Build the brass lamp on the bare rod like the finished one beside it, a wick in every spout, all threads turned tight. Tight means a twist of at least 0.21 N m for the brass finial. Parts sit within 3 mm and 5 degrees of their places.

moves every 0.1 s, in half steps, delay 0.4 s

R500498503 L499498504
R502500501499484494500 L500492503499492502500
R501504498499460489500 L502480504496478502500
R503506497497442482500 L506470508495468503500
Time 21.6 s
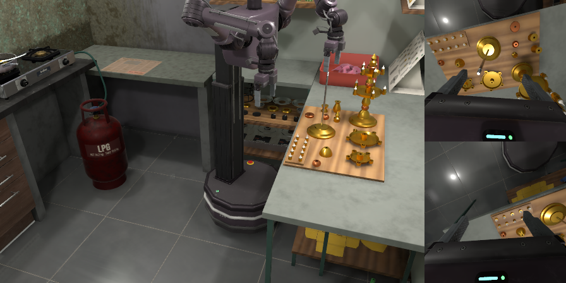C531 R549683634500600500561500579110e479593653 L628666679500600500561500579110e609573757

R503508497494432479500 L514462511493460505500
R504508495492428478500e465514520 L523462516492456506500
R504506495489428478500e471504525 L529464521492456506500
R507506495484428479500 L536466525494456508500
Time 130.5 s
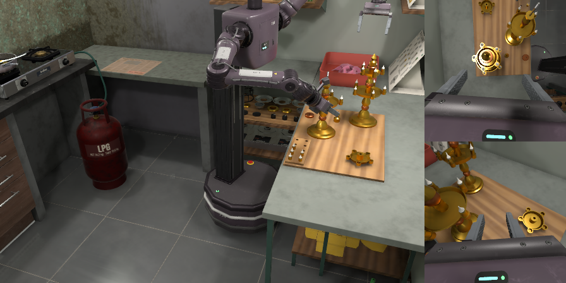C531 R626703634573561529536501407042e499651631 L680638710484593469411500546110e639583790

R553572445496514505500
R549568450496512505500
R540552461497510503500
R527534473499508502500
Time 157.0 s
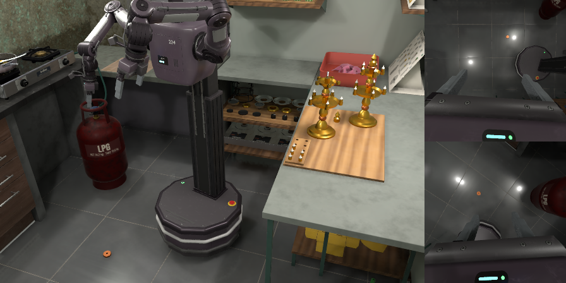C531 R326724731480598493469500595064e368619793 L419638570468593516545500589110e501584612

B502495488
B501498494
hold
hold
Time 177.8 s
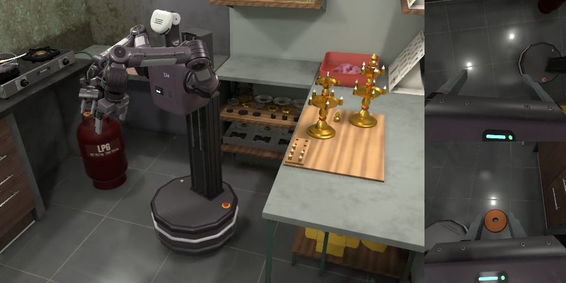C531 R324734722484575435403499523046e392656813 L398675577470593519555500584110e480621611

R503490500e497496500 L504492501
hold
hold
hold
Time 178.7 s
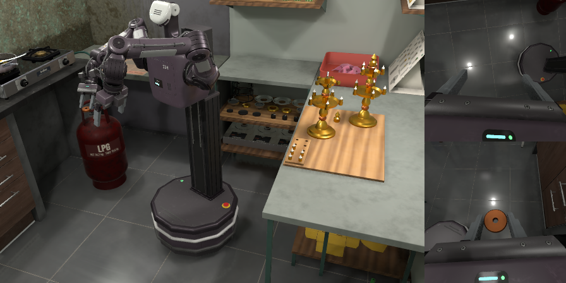C531 R324727722484575435403499523046e391648813 L398668577470593519555500584110e481614610

R503446500e500458500 L503448500e491454505
R501450498e497458500 L503452500e493456502
R503456500e496458499 L502458501e496460499
R503456500e497460500 L502458501e496460499
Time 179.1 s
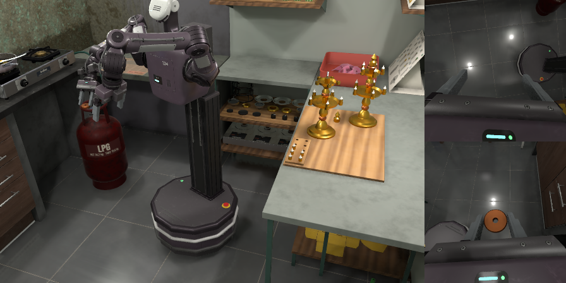C531 R324721722484575435403499523046e391642813 L398662577470593519555500584110e481608610

R503456500e497460500 L504456501e494458501
R502458501e496460499 L504458501e497460500
R503460503e496460499 L504460501e496462499
R504460501e496462499 L503462500e496462499
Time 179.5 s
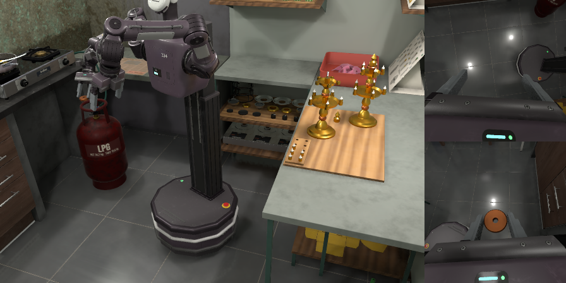C531 R324710722484575435403499523046e392632813 L398652577470593519555500584110e480598611

R503466500e493462499 L503468500e499464494
R503480500e490474500 L504482501e501478493
Le498492496
hold
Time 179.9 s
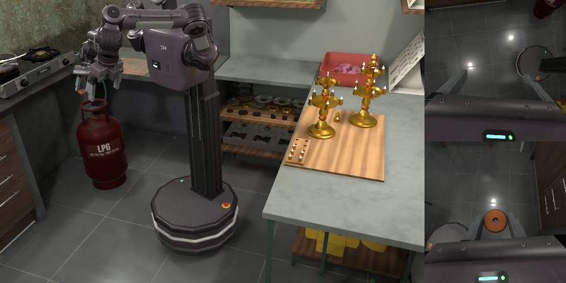C531 R324701722484575435403499523046e392623813 L398642577470593519555500584110e480589611

R503496500
hold
hold
B500501502
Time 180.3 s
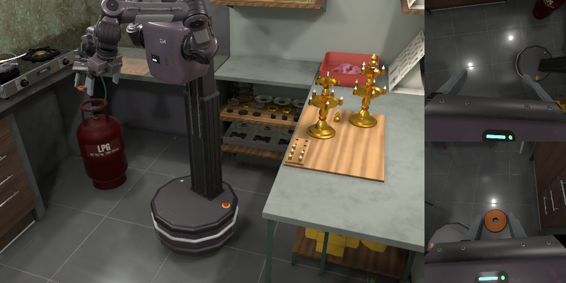C531 R324697722484575435403499523046e391618813 L398638577470593519555500584110e481584610

B499502506
B498504512
B497507518
B496510525
B494512531
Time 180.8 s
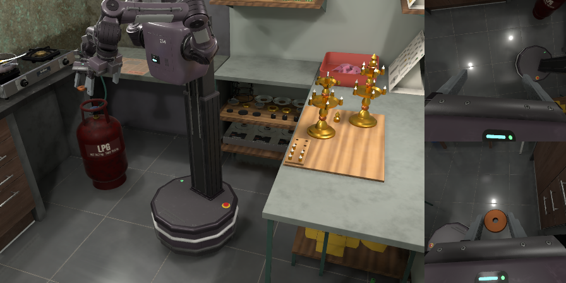C531 R324697722485574435403499523046e391618813 L398638577470593519554500584110e482584610

B493514537
B493516542
B492518548
B490520553
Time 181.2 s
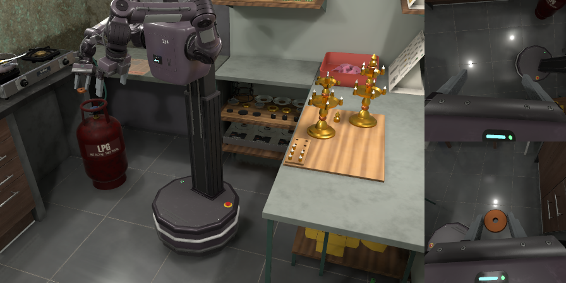C531 R327697714488574434402499517046e389618808 L408638573469593518550500587110e490584610

B489521558
B489523562
B488524566
B487526570
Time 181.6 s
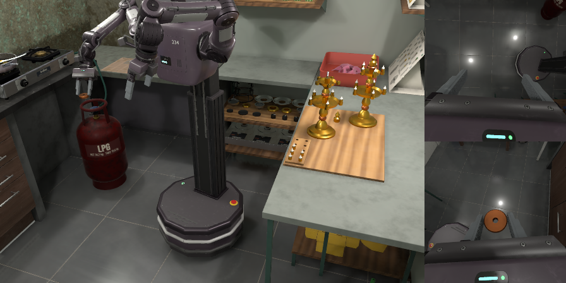C531 R336697695497574433400499505046e385618796 L434638566467593514538500592110e511584613

B486527573
B486528577
B485529579
B485529580
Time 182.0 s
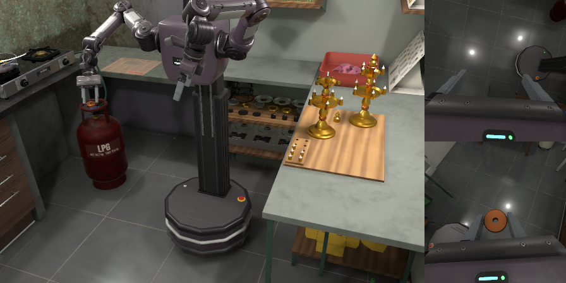C531 R353697669509575434401499486046e382618778 L474638561465593507520500598110e540584622

B484530582
B484530583
B484531584
B484531584
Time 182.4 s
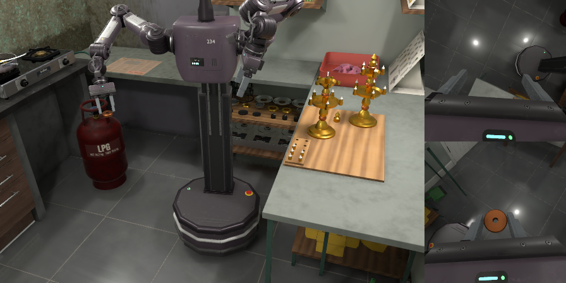C531 R380697643524575438407499463046e383618756 L523638565464593499497500600110e573584641

B484530583
B485530582
B485529581
B485529579
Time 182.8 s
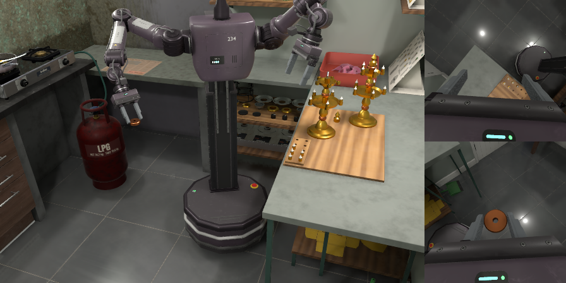C531 R415697622539575446420499441046e390618732 L573638584466593490472500596110e603584669

B485528576
B486527573
B487526571
B488525567
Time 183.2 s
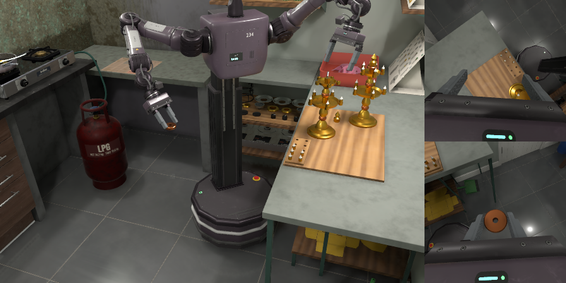C531 R455697611551575458437499422046e403618711 L618638614469593481448500586110e624584703

B489523563
B490521558
B491520553
B491518548
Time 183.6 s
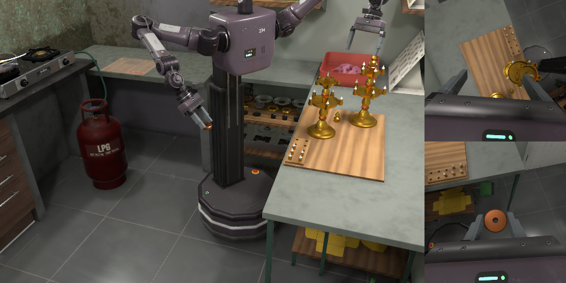C531 R492697610560575470456499410046e418618695 L650638650474593475430500572110e636584738

B492516543
B494514537
B495512531
B496509525
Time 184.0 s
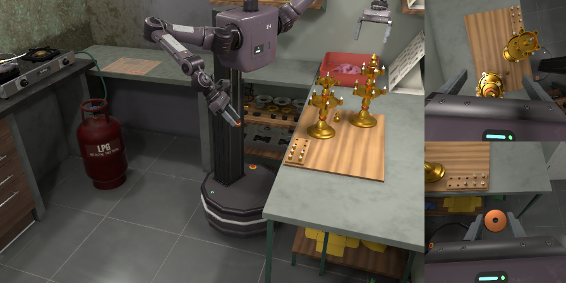C531 R521697615564575482473499404046e433618686 L669638682479593470419500558110e639584767

B497507519
B498505513
B499502506
hold
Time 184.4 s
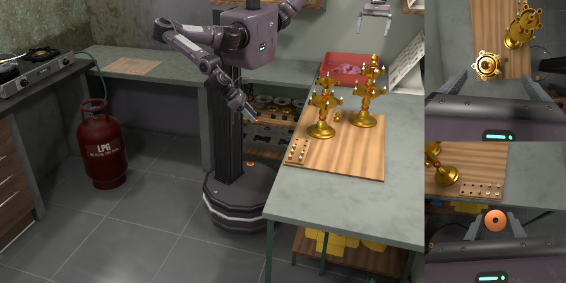C531 R539697621566575489485499401046e443618681 L678638706483593468412500548110e639584786

hold
hold
hold
hold
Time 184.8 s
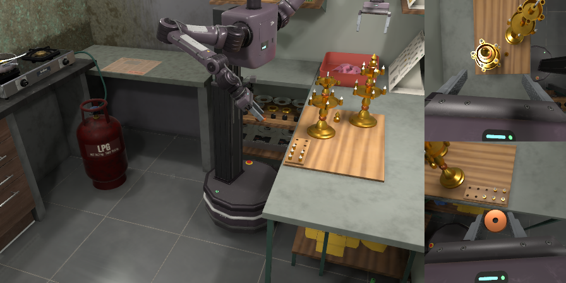C531 R545697624566575492489499401046e447618679 L681638714484593468410500544110e638584793

R503496505
R515490510500496500500
R534482518500490500500
R555472530500482500500
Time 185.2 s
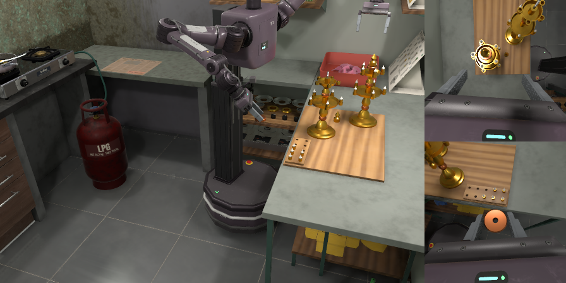C531 R545697623566575492489499401046e447618679 L680638713484593468410500544110e638584793

R572464541500476500500
R581458549500474500500
R583456553500474500500e532526430
R581454556500474497500e537532430
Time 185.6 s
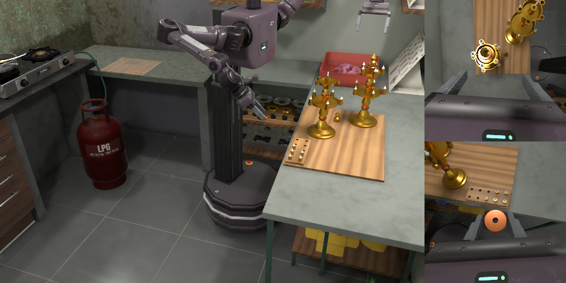C531 R549695625566575495492499400046e448618677 L680638714484593468410500544110e638584793

R578454559500476497500e547534427
R577456561500478500500
R580456561500478500500
R580456561500480500500
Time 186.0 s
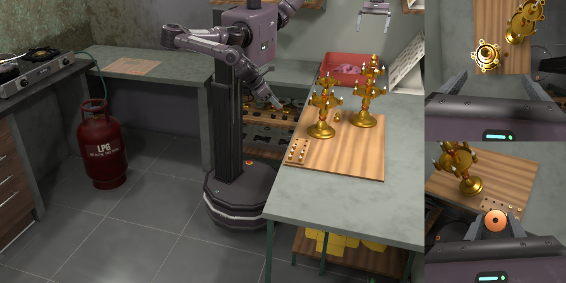C531 R566687635566575507511500401046e453621664 L681638713484593468410500544110e638584793

R577458564500484500500
R576458565501486498500
R574458564500486497500
R573460563498484499500
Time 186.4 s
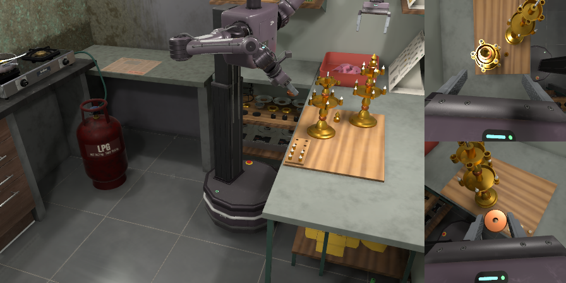C531 R583678647564575519529500404046e464629648 L680638714484593468410500544110e638583793

R570464560500484500500
R555472550500486500500
R535480536500490500500
R515488520
